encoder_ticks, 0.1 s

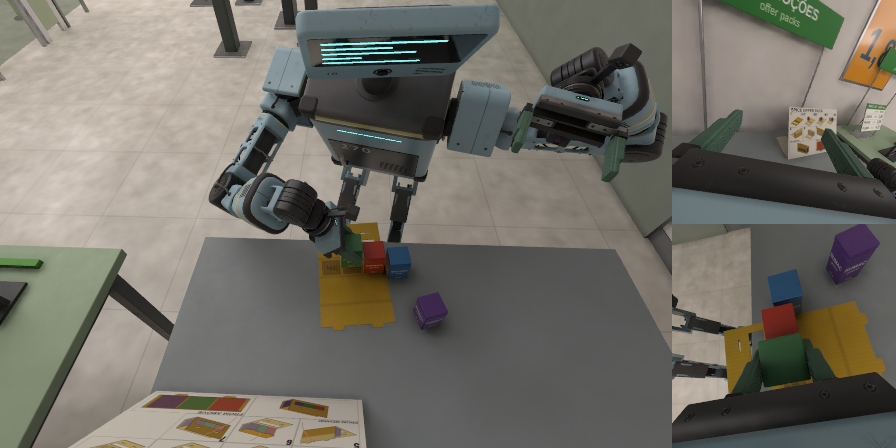R joints 97 14 -51 103 -90 96 -31, 441 37 89, -21 52 -83, 93 37 0, 50. L joints 53 93 35 138 -105 61 53, 423 330 427, 98 -18 -7, -18 -98 4, 110. Torso joints 330. Base. Camera 861 142 747, -57 -20 -79, -31 95 -2
3149,2213,1464,3215,1018,3139,1692,50,2652,3106,2447,3619,848,2743,2651,110,330,0,0,2048

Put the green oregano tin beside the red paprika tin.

3120,2219,1446,3220,992,3117,1675,40,2652,3105,2448,3619,848,2743,2650,110,330,0,0,2048
